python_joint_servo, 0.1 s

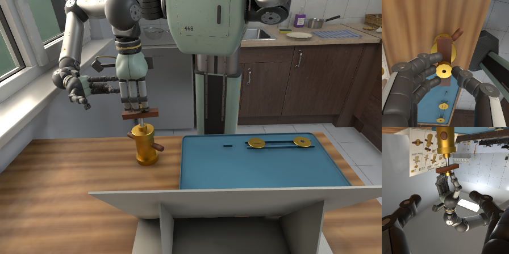R joints 78 85 -118 108 23 49 -20, 479 -253 170, 34 94 0, -94 34 -1, 80, tips 0 -50 145, 23 102 129, 0 48 147, -23 102 129. L joints 133 -9 -134 85 -39 47 -147, 537 -59 197, -1 -1 -100, -91 -41 2, 23, tips 0 19 145, 23 -14 146, 0 -21 147, -23 -14 145. Torso joints 740. Base. Camera 1038 292 505, -78 -31 -55, -35 94 -3
right.servo_j([1.362, 1.484, -2.064, 1.892, 0.401, 0.862, -0.356])
right.gripper.move(0.080)
right.move_thumb(0.000, -0.050, 0.145)
right.move_index(0.023, 0.102, 0.129)
right.move_middle(0.000, 0.048, 0.147)
right.move_ring(-0.023, 0.102, 0.129)
left.servo_j([2.321, -0.155, -2.341, 1.490, -0.688, 0.812, -2.566])
left.gripper.move(0.023)
left.move_thumb(0.000, 0.019, 0.145)
left.move_index(0.023, -0.014, 0.146)
left.move_middle(0.000, -0.021, 0.147)
left.move_ring(-0.023, -0.014, 0.145)
torso.move(0.740)
base.move(0.000, 0.000, 0.000)

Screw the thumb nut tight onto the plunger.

left.servo_j([2.319, -0.156, -2.343, 1.486, -0.688, 0.816, -2.566])
left.gripper.move(0.020)
left.move_thumb(0.000, 0.020, 0.145)
left.move_middle(0.000, -0.021, 0.146)
left.move_ring(-0.023, -0.013, 0.145)
